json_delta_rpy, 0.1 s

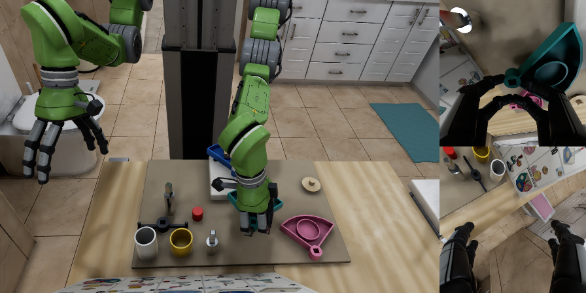R 556 -266 1052, 34 -5 -94, 82 -47 32, 126, tips 18 -74 147, 18 74 147, -18 74 147, -18 -74 147. L 616 136 903, 9 26 -96, -93 36 1, 21, tips 18 17 146, 18 -20 146, -18 -5 141, -18 5 142. Base. Camera 985 -21 1497, -72 9 -68, 6 100 7

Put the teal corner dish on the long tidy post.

{"left": {"position": {"x": -2.4, "y": -1.0, "z": 13.7}, "rotation": {"roll": -0.5, "pitch": 0.3, "yaw": -4.1}, "grip": 0.05}}
